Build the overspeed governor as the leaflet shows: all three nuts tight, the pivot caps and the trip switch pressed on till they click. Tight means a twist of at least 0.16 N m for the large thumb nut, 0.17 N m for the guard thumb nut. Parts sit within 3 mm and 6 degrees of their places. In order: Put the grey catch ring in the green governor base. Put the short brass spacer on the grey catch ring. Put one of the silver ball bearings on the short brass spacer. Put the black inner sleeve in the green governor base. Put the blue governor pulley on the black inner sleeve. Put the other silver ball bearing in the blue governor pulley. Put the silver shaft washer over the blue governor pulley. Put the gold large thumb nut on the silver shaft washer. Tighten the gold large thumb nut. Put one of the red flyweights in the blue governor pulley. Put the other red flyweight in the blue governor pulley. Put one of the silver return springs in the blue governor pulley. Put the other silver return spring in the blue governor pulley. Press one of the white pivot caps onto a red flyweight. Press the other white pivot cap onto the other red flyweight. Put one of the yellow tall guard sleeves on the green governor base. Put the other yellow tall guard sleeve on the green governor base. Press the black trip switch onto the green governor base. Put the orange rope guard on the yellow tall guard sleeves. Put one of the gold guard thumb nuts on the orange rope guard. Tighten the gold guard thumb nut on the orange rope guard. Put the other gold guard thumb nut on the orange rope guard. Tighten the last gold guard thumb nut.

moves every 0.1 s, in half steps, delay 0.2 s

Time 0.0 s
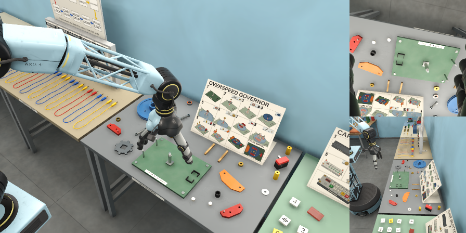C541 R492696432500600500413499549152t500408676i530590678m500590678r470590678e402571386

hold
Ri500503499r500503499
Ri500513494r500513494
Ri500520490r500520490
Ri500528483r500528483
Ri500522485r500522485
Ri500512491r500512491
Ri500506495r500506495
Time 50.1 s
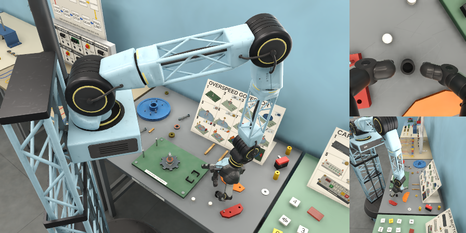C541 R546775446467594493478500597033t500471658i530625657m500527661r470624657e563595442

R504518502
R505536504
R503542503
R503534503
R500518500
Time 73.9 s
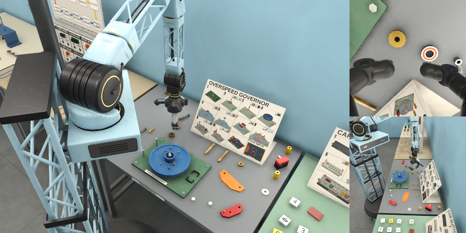C541 R499766544500600499496501600034t500470658i530625657m500527660r470624658e493582533

R508514526502478501500
R507516523502476501500
R505518522502476501500
R503520523501478498500
R505520522501480498500
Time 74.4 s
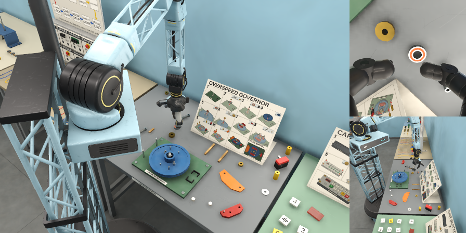C541 R501770551500600499476500597034t500470658i530625657m500527660r470624658e494586534

R503522517500482500500
R506520511502488501500
R504514506502494501500
hold
hold
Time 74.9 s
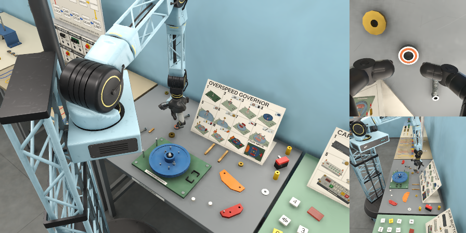C541 R502775555500600500462500592034t500470658i530625657m500527660r470624658e495592535

hold
R498518499
R498536499
R498544499
R500534500501498498500
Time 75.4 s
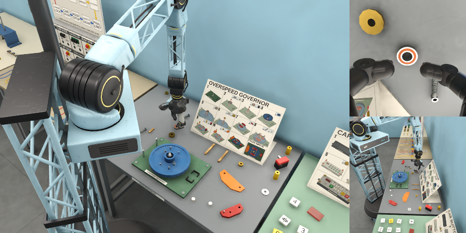C541 R502778555500600500462500592034t500470658i530625657m500527660r470624658e495593536

R498518499
R498506499
hold
hold
Rt500503500m500497500
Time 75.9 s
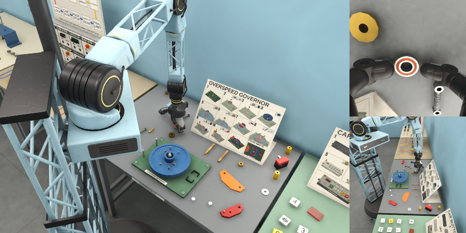C541 R502784556500600500461500592034t500470658i530625657m500527660r470624658e495600538

Rt500505500m500495500
Rm500495500
Rt500504500m500495500
Rt500500499m500498499
Rt500503498i500496504m500493497r500498501
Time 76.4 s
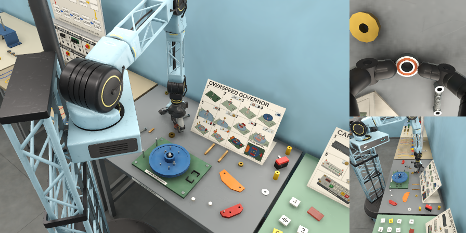C541 R502784555500600500461500592027t500473658i530625657m500524660r470624658e495600538

Rt500506496i500493506m500488494r500494505
Rt500507496i500493506m500487494r500491507
Rt500509496i500492506m500486494r500493506
Ri500492506r500495504
Ri500492506r500497502
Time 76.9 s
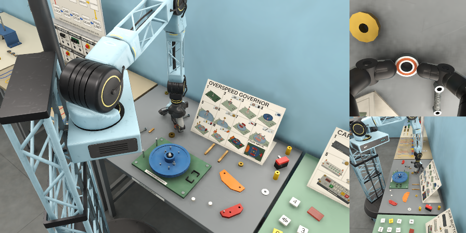C541 R502783556500600500461500592026t500473658i530618662m500522660r470613667e495600538

Ri500492505
Ri500492505r500497502
R501500498
R500492496i500492505
R499484493498502499500
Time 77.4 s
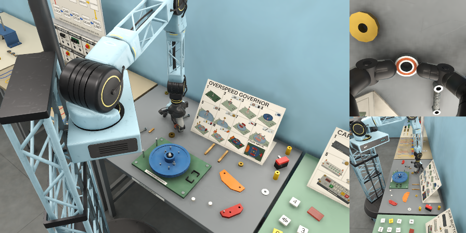C541 R502783556500600501461499592026t500473658i530609669m500522660r470609670e495600538

R496474485
R493464477498504499500i500496502
R488456453497508501500
R486452433499510502500
R486454413500512500500i500498501
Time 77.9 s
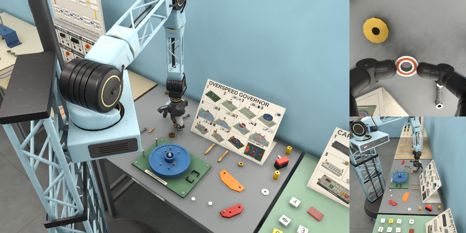C541 R501778552500600500463500593026t500473658i530601674m500522660r470606672e494595537

R489458401500516500500
R490462395500516500500
R492464396499516502500
R490466395497516501500
R488468394497516501500
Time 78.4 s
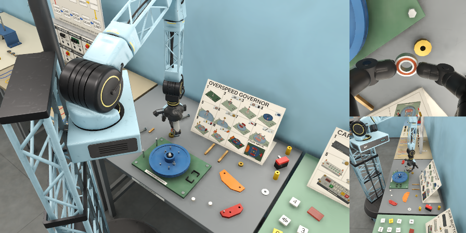C541 R498767529500600501474499597026t500473658i530599675m500522660r470606672e495583532

R488468394498516499500
R490468395500516500500
R490476399499514502500
R491488408499512502500
R492500431498510499500
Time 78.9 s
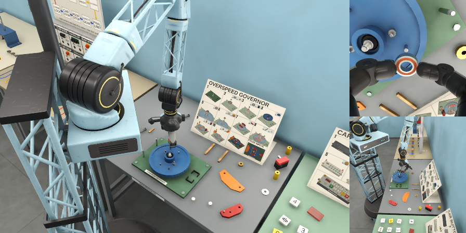C541 R495758503500600501489499599026t500473658i530599675m500522660r470606672e500576527

R493508453498508499500
R495508476
R500504489
hold
hold
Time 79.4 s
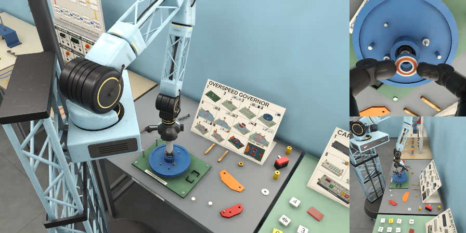C541 R493759489500600500495500600026t500473658i530599675m500522660r470606672e507580524

R500500500
hold
hold
R498510499
R497522497498500499500
R499530497
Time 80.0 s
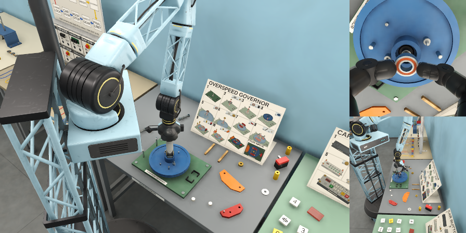C541 R493759489500600500495500600026t500473658i530599675m500522660r470606672e507580525

R500528500
R500524500
R499520497
hold
R500504500
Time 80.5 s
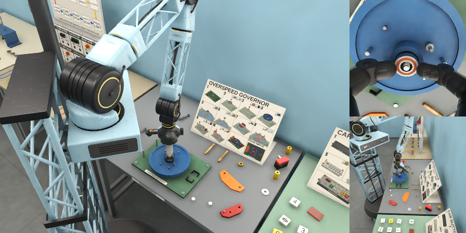C541 R493765489500600499495501600026t500473658i530599675m500522660r470606672e507587527

hold
hold
R500502500
R500504500
hold
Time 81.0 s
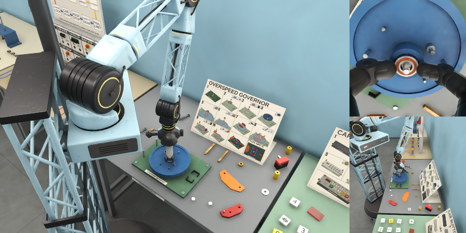C541 R493766489501600499495501600026t500473658i530599675m500522660r470606672e507589528

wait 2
Rt500505498i500499500m500493498r500501499
Rt500500499i500499500m500499500r500501500
Rt500499500i500501500m500501500r500501500
Ri500501500
Rt500498500m500502500
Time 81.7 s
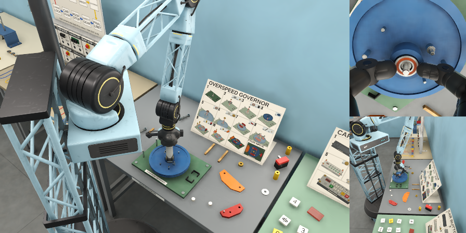C541 R493767489501600499495501600026t500473658i530597675m500522660r470604673e507589528

Rt500497500i500504498m500504500r500503498
Rt500497500m500505500
hold
Ri500502499m500502500
Rm500501500
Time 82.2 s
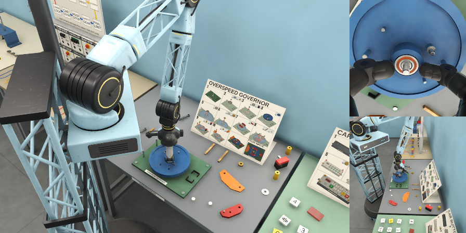C541 R493767489501600499495501600033t500470658i530602674m500526660r470608671e507589528

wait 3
R514492493
R534484487
R565492477i500507495r500506496
R589506468t500501500i500511492r500507495
R605516461i500516488
R613514458i500514490r500506496
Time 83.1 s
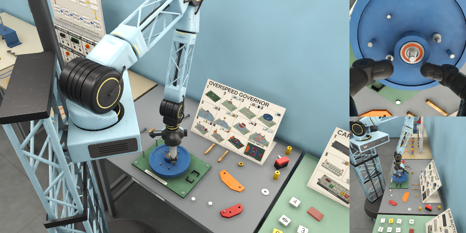C541 R499765487501600499495501600035t500469658i530605672m500527660r470609670e512587523

R615512457t500501500i500510492r500505495
R615510457r500505496
R615510459i500503498r500505495
R613510458r500506495
R613510458r500505496
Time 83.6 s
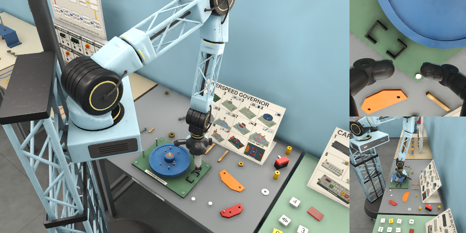C541 R527769477500600499495501600034t500470658i530623659m500527660r470615665e534587503

R613510458
R615510459r500505496
R615510459r500504496
R613510458
R613510458r500504496
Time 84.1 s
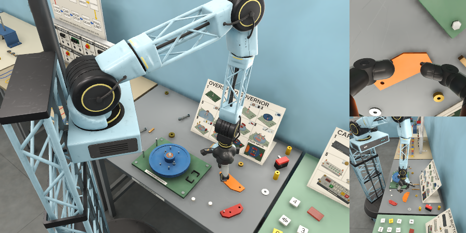C541 R555772467500600499495501600034t500470658i530624657m500527660r470621660e551587475

R613510458502502501500
R613510458
R608508459
R597506465
R573510474r500505496
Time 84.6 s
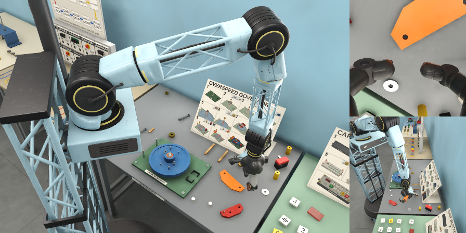C541 R581774458500600499495501600034t500470658i530624657m500527660r470621660e562593442

R549514483
R523512493r500503497
hold
hold
R500500500
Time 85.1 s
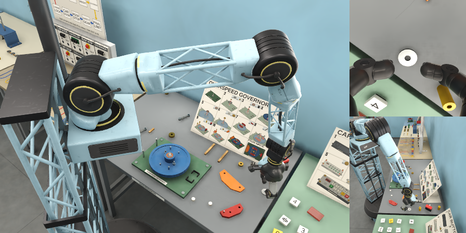C541 R601777451499600500496500600034t500470658i530624657m500527660r470625656e565601427

Rr500499501
R502512501
R504530502
R504542502
R504538502
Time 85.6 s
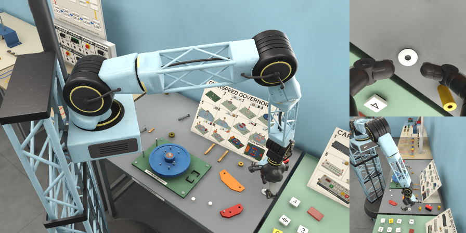C541 R601777451500600500496500600034t500470658i530624657m500527660r470625657e565601427

R500526500
hold
hold
R500500500
hold
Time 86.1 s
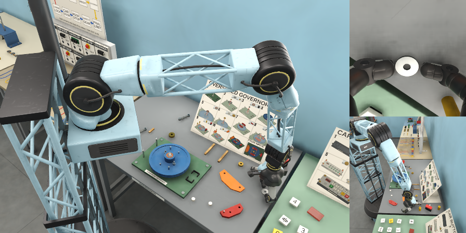C541 R602785451500600500496500600034t500470658i530624657m500527660r470624657e566609428

Rt500502500m500499500
Rt500505500m500495500
hold
Rt500504500
Rt500503500m500495500
Rt500503500
Rt500498499m500500501
Rt500501498i500498502m500496498r500498502
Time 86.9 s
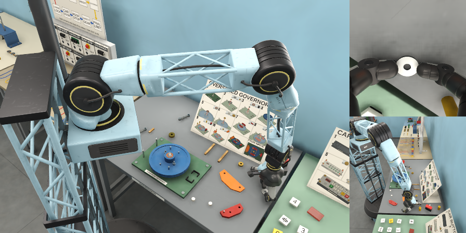C541 R602785451500600500496500600024t500475658i530624657m500522660r470624657e566609428

Ri500495504r500495504
Rt500503499i500495505m500495498r500494505
Ri500496504
Rt500504499i500494505r500494505
Rt500505498i500496503m500494498r500493505
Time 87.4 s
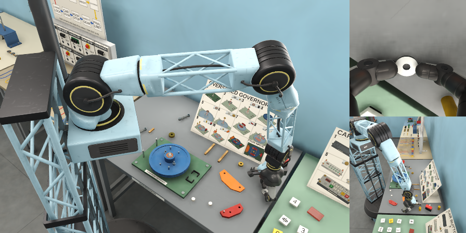C541 R602785451500600500496500600023t500474658i530621660m500521659r470620661e566609428

Ri500497503m500493498r500493505
R499498497t500505498i500497502m500492497r500494505
R495490496t500506498i500497502m500491496r500492505
R483480499t500507497i500496503m500490495
R462470503498502499500i500493505m500489495r500496503
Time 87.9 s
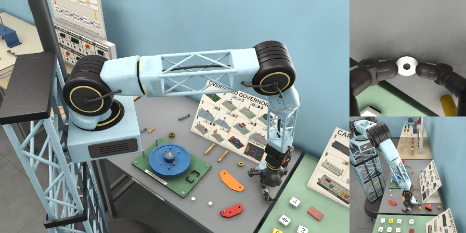C541 R602784452500600501496499600023t500475658i530617664m500521660r470616664e566608427

R439464510500506500500t500508496i500493505m500488494r500493504
R414464516500508500500i500494504m500487494r500492505
R399466525499508502500t500509496i500495503r500495503
R392470535499508502500i500496503m500486493r500494503
R390472541499510502500t500510495i500495503
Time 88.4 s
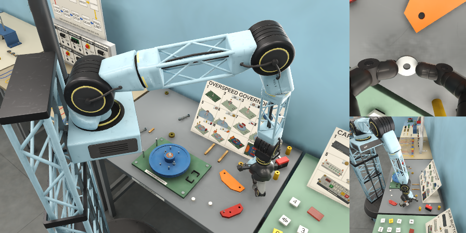C541 R588777453501600501500499600022t500475658i530608670m500521660r470604672e564597435

R389476542500510500500i500497502r500495502
R391476543500510500500i500500499r500495502
R390478545499510502500i500499500r500496502
R392478546499510502500
R390480545499510502500i500495503r500498501
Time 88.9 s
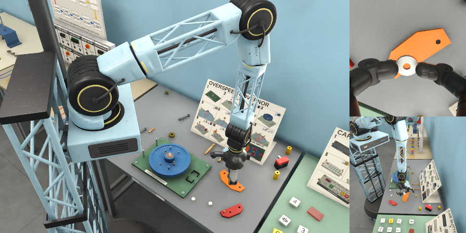C541 R560770463501600501509499600022t500475658i530604672m500521660r470597675e556586463

R391478543499510502500
R390478545499510502500
R391478543500510500500
R390478545500510500500
R390478545499510502500e435486576
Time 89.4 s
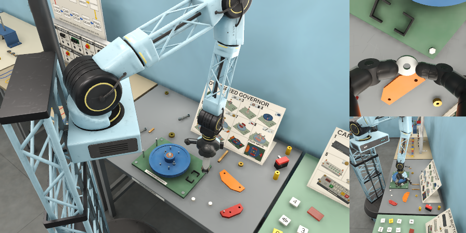C541 R533765474500600501518499598022t500475658i530599675m500521660r470595676e542582489

R390480545499510502500e432490573
R392484540499510502500e431494572
R395488539500508500500e430500569
R411496532500506500500e439506558
R436504522500504500500
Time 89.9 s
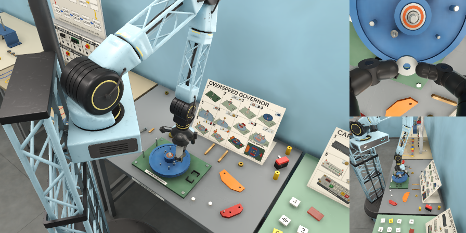C541 R505759485500600500527500596022t500475658i530599675m500521660r470595676e524579510

R462508511499504502500
R482504505
hold
R498500499
hold
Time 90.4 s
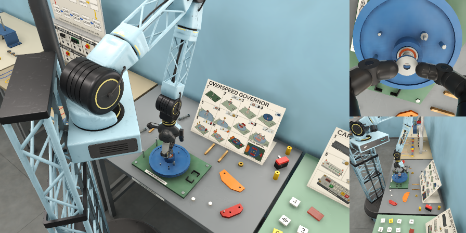C541 R493760489500600499530501595022t500475658i530599675m500521660r470595676e514581520

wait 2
R502508501503500499500
R502516501
R503520499
R502516501
hold
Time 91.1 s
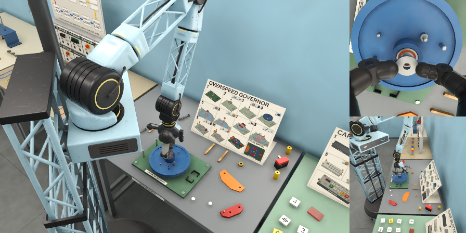C541 R493762489500600501530499595022t500475658i530599675m500521660r470595676e515583520

R498504499
hold
hold
hold
R500504500
